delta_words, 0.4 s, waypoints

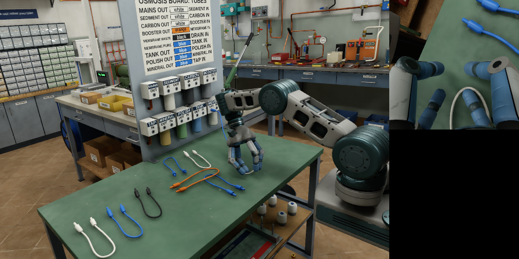R 164 505 930, 21 86 -47, -35 52 78, 50, tips 0 -35 158, 35 0 157, 0 34 157, -34 0 158. Base. Camera 538, -3 34 94, 100 8 0

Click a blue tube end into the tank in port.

R right 9 down 2 near 35 tipaway 0 open 2t500500500i500500500m500502501r500500500 B500500500
